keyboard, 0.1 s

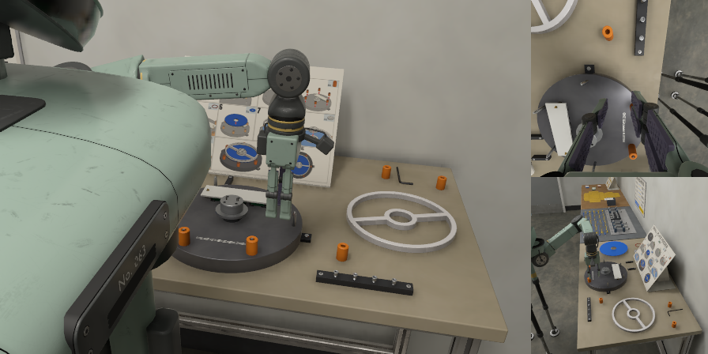R 47 464 812, 0 100 0, -18 0 -98, 37. Base. Camera 589, 2 45 89, 100 -4 0

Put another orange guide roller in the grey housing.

> d26 f8 w1
